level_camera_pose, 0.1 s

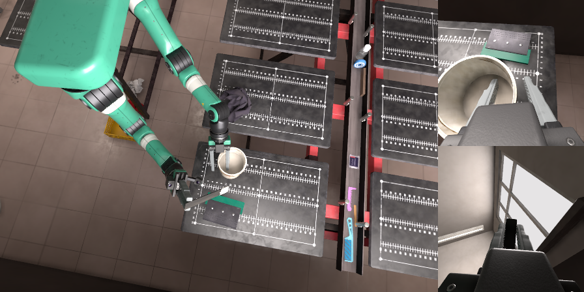R -90 745 30, 35 -76 -55, -22 50 -84, 20. L 4 1006 177, 2 74 -67, -100 0 -4, 46. Base. Camera 1117, 0 97 25, 100 0 0
R477686258535424445478550416020 L501751294502574433400500496046 B500500500

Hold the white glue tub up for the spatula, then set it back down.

R477686258535424445478550416000 L501751294503574433400500496046
